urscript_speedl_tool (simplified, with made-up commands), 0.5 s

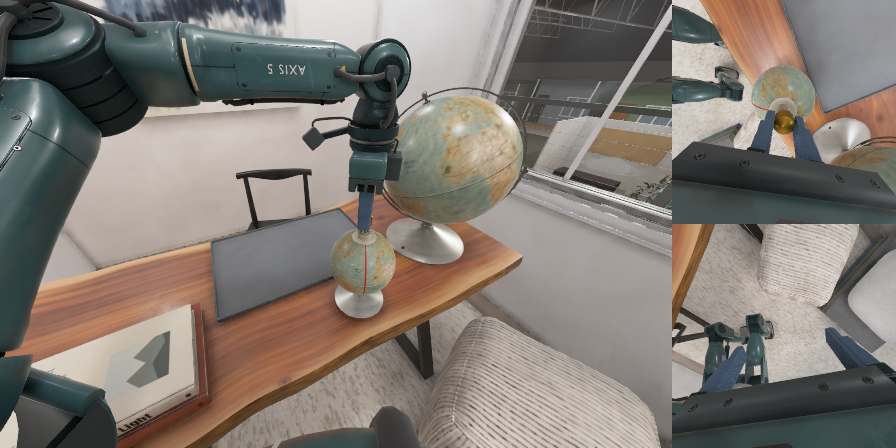R 414 190 78, 0 100 0, 98 0 -21, 110. L 51 214 327, 0 100 0, 21 0 98, 26. Base. Head 12 35. Camera 1201, 0 57 82, 100 0 0

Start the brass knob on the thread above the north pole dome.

right: speedl(in_tool([0.000, 0.000, 0.000, 0.00, 0.00, 0.00]), a=5)
right: rq_move(0)
left: speedl(in_tool([0.000, 0.000, 0.021, 0.00, 0.00, 0.00]), a=5)
left: rq_move(254)
set_base([0.000, 0.000, 0.000])
set_head([0.00, 0.00])
